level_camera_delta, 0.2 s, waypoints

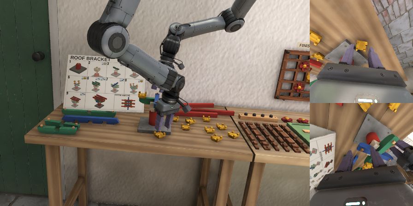R 40 337 1229, -22 96 -16, 59 1 -80, 53. L 65 450 1044, -13 98 16, -78 0 -63, 43. Base. Camera 508, 2 32 95, 100 -7 0

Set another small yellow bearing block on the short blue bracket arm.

R515507515505484494500 L500500500 B500500500
